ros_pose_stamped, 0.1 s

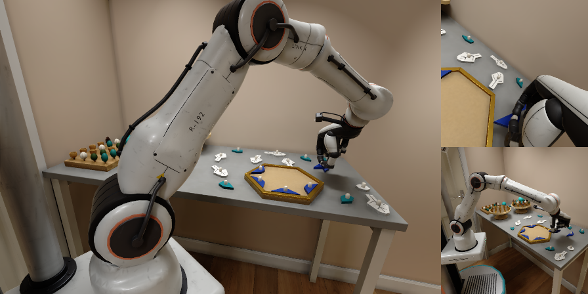R 731 -87 65, 3 4 -100, 80 60 4, 0, tips 24 50 154, 26 81 157, 9 62 100, -14 58 89, -30 56 80. Base. Camera -46 -300 361, 68 66 -32, 70 -71 3
pose: {position: {x: 0.7311, y: -0.0866, z: 0.0648}, orientation: {x: 0.447, y: 0.894, z: 0.023, w: 0.004}}
gripper: {position: 0.0005}
thumb: {thumb_x: 0.0242, thumb_y: 0.0496, thumb_z: 0.1540}
index: {index_x: 0.0257, index_y: 0.0810, index_z: 0.1566}
middle: {middle_x: 0.0088, middle_y: 0.0618, middle_z: 0.1002}
ring: {ring_x: -0.0139, ring_y: 0.0580, ring_z: 0.0889}
little: {little_x: -0.0301, little_y: 0.0559, little_z: 0.0804}
base: {forward: 0.0000, left: 0.0000, turn_left: 0.000}

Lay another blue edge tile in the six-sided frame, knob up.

pose: {position: {x: 0.7223, y: -0.0633, z: 0.0668}, orientation: {x: 0.516, y: 0.856, z: 0.024, w: 0.009}}
gripper: {position: 0.0000}
thumb: {thumb_x: 0.0242, thumb_y: 0.0507, thumb_z: 0.1537}
index: {index_x: 0.0258, index_y: 0.0796, index_z: 0.1561}
middle: {middle_x: 0.0085, middle_y: 0.0618, middle_z: 0.1009}
ring: {ring_x: -0.0141, ring_y: 0.0574, ring_z: 0.0894}
little: {little_x: -0.0296, little_y: 0.0559, little_z: 0.0802}
base: {forward: -0.0002, left: 0.0000, turn_left: 0.000}
